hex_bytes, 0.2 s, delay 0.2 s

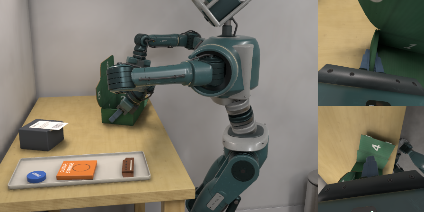R -117 399 1805, -18 98 -12, 93 21 30, 0. L -191 483 1502, -67 72 18, 18 -8 98, 9. Base. Camera 512, 0 27 96, 100 0 0

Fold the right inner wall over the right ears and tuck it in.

8B98788248AF76C546FFF8007FA7FF7FF7F17FAEE8800800800
